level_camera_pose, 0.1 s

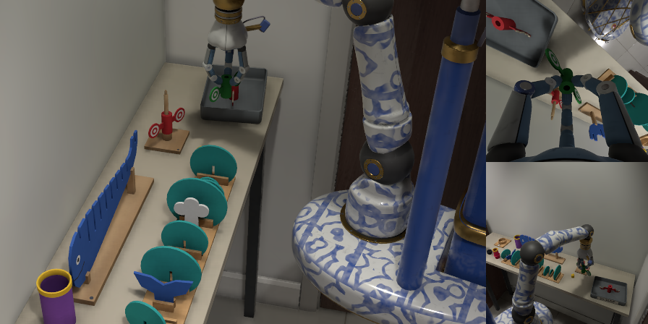R -5 961 1596, 0 100 0, -10 0 -100, 19, tips 0 -18 146, 15 8 146, -16 9 146. Base. Camera 1135, 2 60 80, 100 -3 0
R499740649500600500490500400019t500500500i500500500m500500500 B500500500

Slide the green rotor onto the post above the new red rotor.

R491732648500600500490500400004t500512495i485491491m515492492
